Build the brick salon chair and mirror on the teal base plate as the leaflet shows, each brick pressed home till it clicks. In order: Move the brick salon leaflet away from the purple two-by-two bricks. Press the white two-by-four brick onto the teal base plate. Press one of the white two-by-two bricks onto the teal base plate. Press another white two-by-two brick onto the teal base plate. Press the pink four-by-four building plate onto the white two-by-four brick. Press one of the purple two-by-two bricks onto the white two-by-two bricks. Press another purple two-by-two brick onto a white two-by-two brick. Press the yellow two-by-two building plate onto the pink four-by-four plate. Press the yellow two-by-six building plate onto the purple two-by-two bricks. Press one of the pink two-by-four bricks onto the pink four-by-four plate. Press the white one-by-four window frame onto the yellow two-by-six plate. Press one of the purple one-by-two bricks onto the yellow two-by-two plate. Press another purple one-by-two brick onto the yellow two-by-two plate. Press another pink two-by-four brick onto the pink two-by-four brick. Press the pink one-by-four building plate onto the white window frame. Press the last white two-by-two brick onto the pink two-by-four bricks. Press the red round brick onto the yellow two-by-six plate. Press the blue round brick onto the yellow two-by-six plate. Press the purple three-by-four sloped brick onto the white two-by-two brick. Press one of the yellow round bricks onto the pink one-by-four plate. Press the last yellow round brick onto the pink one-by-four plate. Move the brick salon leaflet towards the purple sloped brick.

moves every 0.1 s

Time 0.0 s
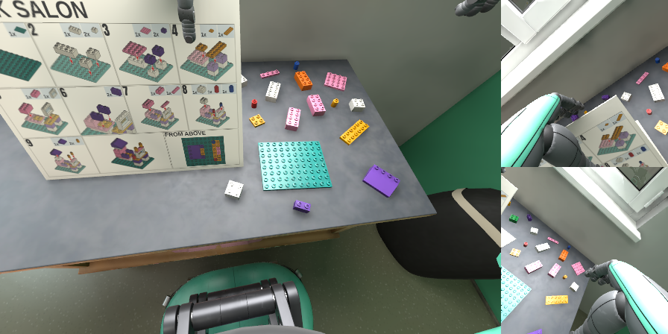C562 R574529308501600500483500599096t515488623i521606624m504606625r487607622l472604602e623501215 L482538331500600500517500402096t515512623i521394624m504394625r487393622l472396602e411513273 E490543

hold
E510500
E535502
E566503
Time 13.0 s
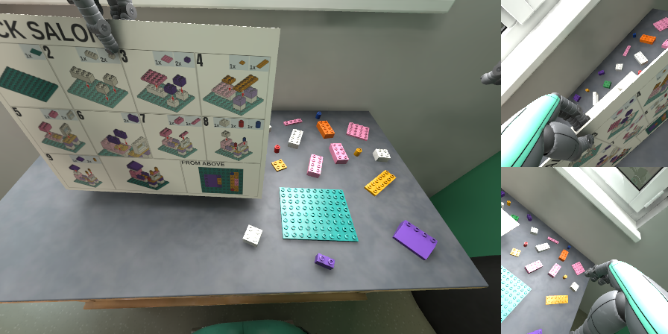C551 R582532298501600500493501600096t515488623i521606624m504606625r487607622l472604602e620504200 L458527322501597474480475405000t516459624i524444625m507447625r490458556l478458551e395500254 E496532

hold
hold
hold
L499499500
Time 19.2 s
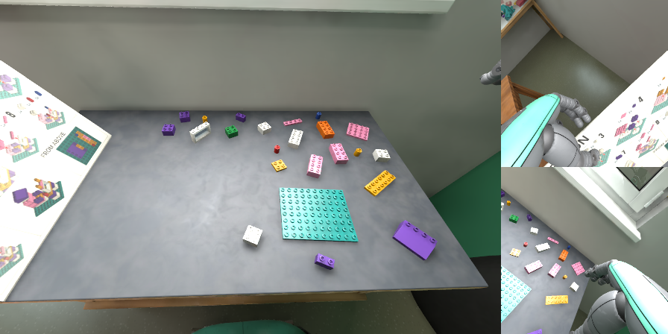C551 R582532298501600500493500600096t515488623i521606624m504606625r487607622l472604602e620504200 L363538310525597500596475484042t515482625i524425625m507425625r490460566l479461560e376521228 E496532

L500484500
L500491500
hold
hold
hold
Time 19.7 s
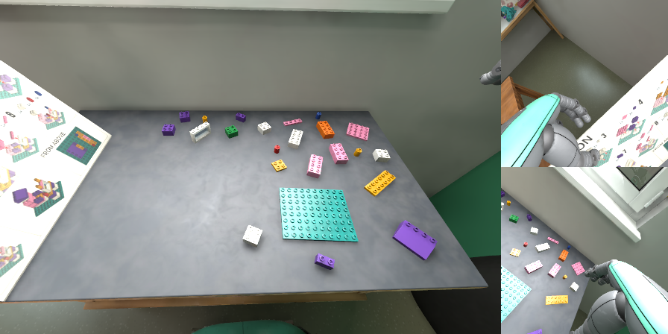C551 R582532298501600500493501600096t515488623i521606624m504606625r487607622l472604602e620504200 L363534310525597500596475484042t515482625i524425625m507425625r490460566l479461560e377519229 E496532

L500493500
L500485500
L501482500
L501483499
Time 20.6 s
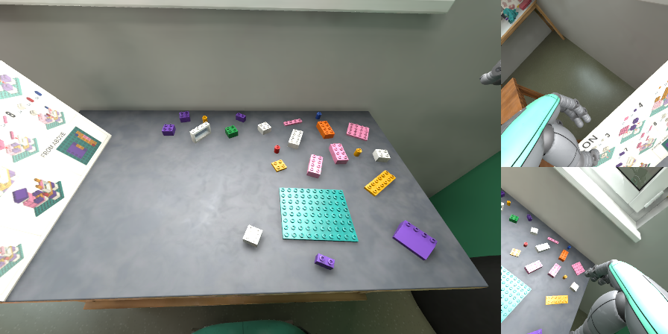C551 R582532298501600500493501600096t515488623i521606624m504606625r487607622l472604602e620504200 L363526310525597500596475484042t515482625i524425625m507425625r490460566l479461560e378516231 E496532

Lt500507501i498491502m499509497
Lt500518501i496480501m498522480
Lt500525499i493478499m499529461
Lt500523497i494480496m501520456
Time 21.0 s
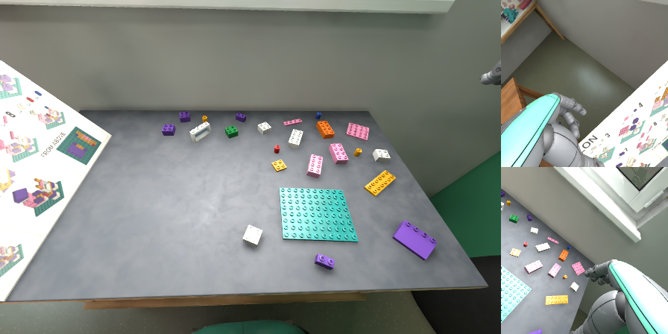C551 R582532298501600500493500600096t515488623i521606624m504606625r487607622l472604602e620504200 L363526310525597500596475484060t515502625i519403626m505453595r490460566l479461560e378516232 E496532

Li495488497m501509474
hold
Lm500500496
hold
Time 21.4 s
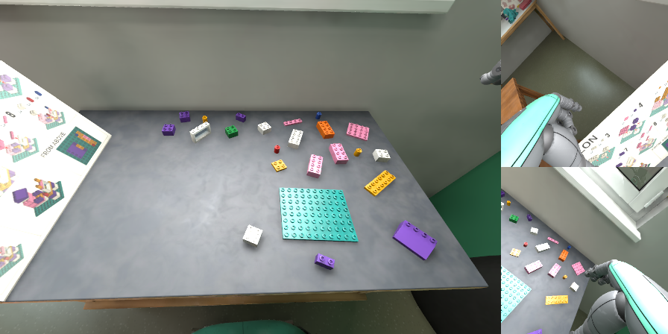C551 R582532298501600500493500600096t515488623i521606624m504606625r487607622l472604602e620504200 L363526310525597500596475484072t515512623i515394624m506457576r490460566l479461560e378516232 E496532

R500496499e504502502 L500496499
R500488498501500500500e508501504 L500488498501500500500e500494500
R500479497e511494506 L501478497e501487501
R501474497e511487508 L500473497e502480501
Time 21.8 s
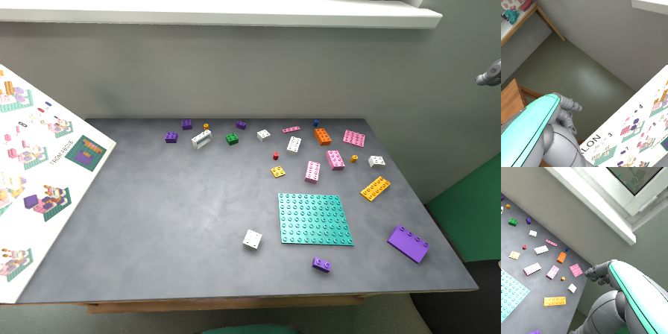C549 R582531300500600501493499600096t515488623i521606624m504606625r487607622l472604602e623511205 L363526312525597501596475484072t515512623i515394624m506456575r490460566l479461560e378520235 E496532

R500474499e510484508 L500473499501500500500e503477501
R500480501e507484507 L500480500e502481501
R500483502e506486506 L500484502e502483502
R500485502e506486506 L500486502499500500500e503483502
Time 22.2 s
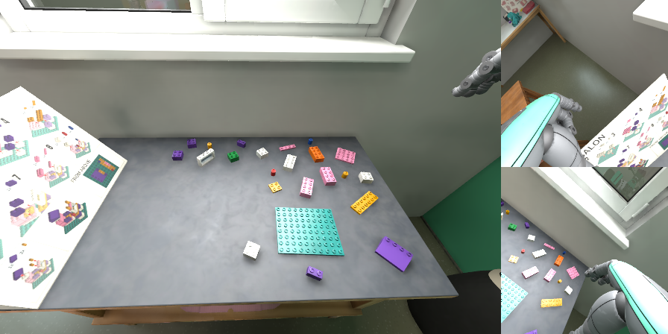C546 R582534307500600500493500600096t515488623i521606624m504606625r487607622l472604602e626516214 L362529318526597502595475484072t515512623i515394624m506456575r490460566l479461560e379522241 E496532

R500489502e505484504 L500490502e502482499
R500496501499500500500e503490503 L500497502
R499501500
L499502501499500500500
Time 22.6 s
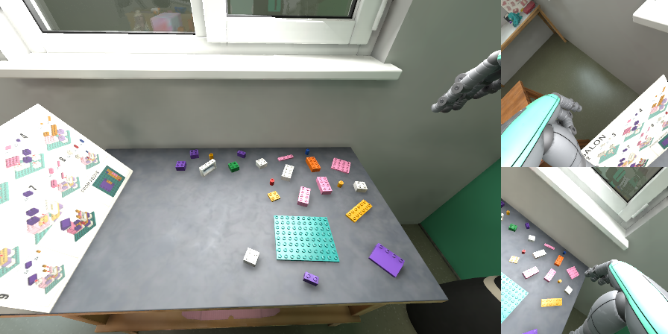C544 R581539310500600499493501600096t515488623i521606624m504606625r487607622l472604602e627517219 L362534321526597501596475484072t515512623i515394624m506456575r490460566l479461560e379524244 E496532

hold
hold
B500500499
B500496493
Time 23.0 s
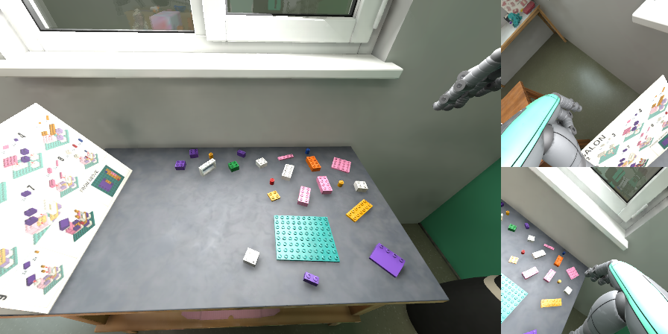C545 R581539310501600499493501600096t515488623i521606624m504606625r487607622l472604602e627517219 L362533321526597500595475485072t515512623i515394624m506456575r490460566l479461560e379524244 E496532

B501490481
B502483467
B502477454
R504501501 B502472443
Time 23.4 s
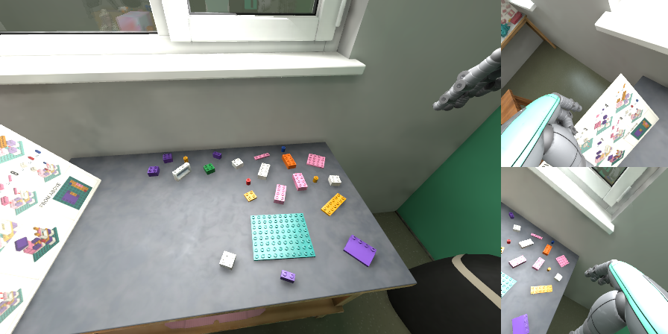C545 R581539310501600499493501600096t515488623i521606624m504606625r487607622l472604602e626517221 L362534321526597500595474484072t515512623i515394624m506456575r490460566l479461560e377524240 E496532

L503498499 B502468435
B501465430
B501463427
B502463426
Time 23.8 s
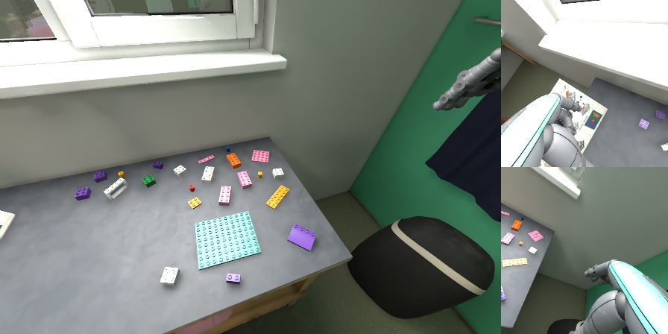C545 R581539310501600499493501600096t515488623i521606624m504606625r487607622l472604602e625517222 L362533321526597500595475485072t515512623i515394624m506456575r490460566l479461560e376524240 E496532

B502465429
B502467434
B502471442
B502477453
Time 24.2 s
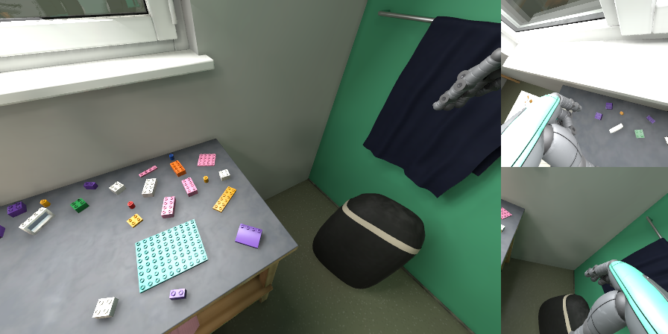C545 R581539310500600499493501600096t515488623i521606624m504606625r487607622l472604602e625517220 L362533321525597500596475485072t515512623i515394624m506456575r490460566l479461560e376524241 E496532

B501483465
B501489478
hold
hold
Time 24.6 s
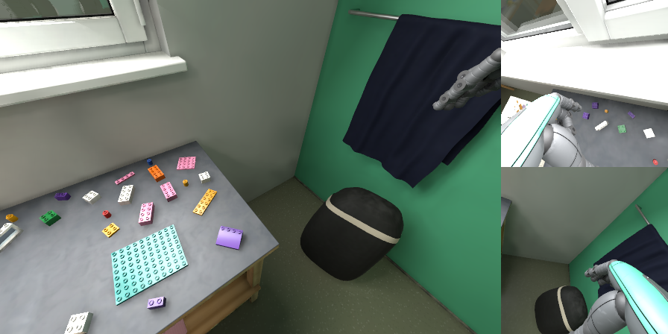C545 R581539310500600499493501600096t515488623i521606624m504606625r487607622l472604602e627517218 L362533321525597500596475485072t515512623i515394624m506456575r490460566l479461560e378524244 E496532

hold
hold
hold
L503500500t500498501i500501500
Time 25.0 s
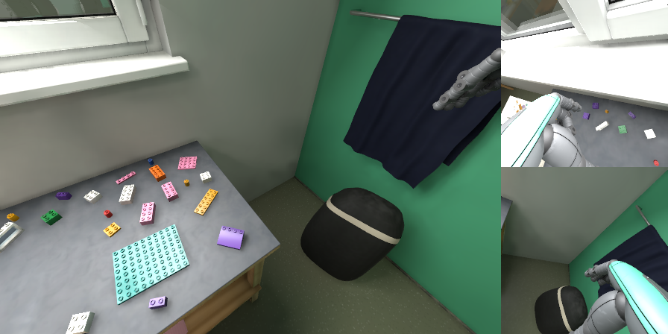C545 R581539310501600499493501600096t515488623i521606624m504606625r487607622l472604602e627517219 L362533321526597500596475485072t515512623i515394624m506456575r490460566l479461560e379524244 E496532

L506509503500503501500t500490502i500506502
L510520506500507501500i500511501
L515530510500512502500i500509501
L520536512500516503500t500497500i500505500
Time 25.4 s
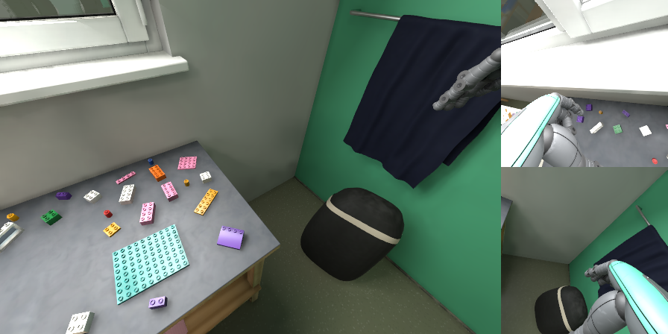C545 R581539310501600499493501600096t515488623i521606624m504606625r487607622l472604602e627517219 L367543324523597497593477472057t515502625i515405625m506456575r490460566l479461560e378527242 E496532

L523539513501518504500t500498499i500503500
L523540513502519504500t500498499
L524541514501519504500t499500500
L524541514501518503500t500494501i500507501m500500498r500500499l500500499
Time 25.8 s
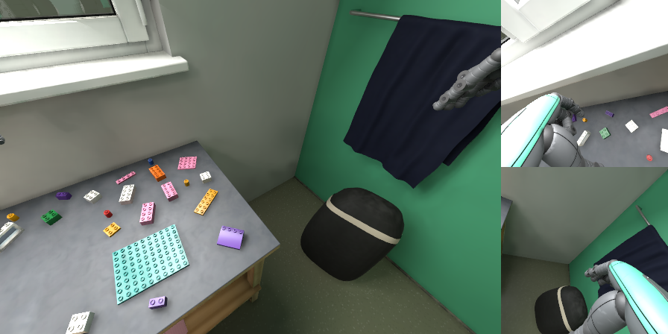C545 R581539310501600499493501600096t515488623i521606624m504606625r487607622l472604602e627518219 L376559330516599493585483450054t515500624i515407625m506456575r490460566l479461560e376532239 E496532

L524541514502519503500t500498500i500501500m501500500r500500499l500499500
L523541513503519503500t500499500i500499500r500501500
L523541513503519503500m500500501r500500501e499505498
L523541513503518503500
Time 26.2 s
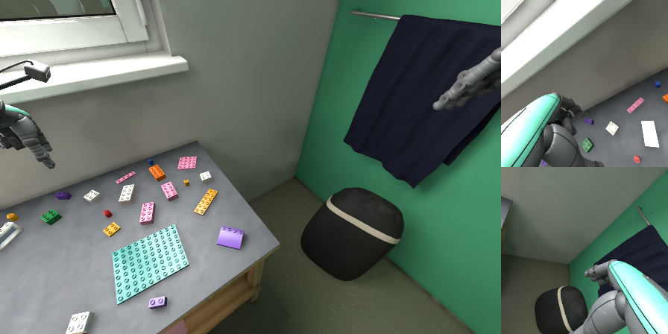C545 R581538310501600499493501600096t515488623i521606624m504606625r487607622l472604602e627517219 L387579336508599493565490425051t515499625i515408626m506456574r490460566l479460560e376535238 E496532

L523541513503518503500l500501500
L523542513504519502500
L523541513504519502500
L523541513504518502500
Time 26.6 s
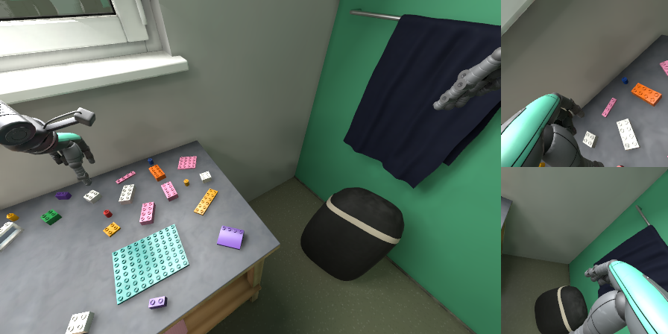C545 R581538310501600499493501600096t515488623i521606624m504606625r487607622l472604602e627517219 L397597342502600496542495409052t515499625i515408626m506456574r490460567l478461560e377539241 E496532

L521541512504518502500
L519540511504516502500
L513535508503511501500e504507510
L507528505502506500500e504506509
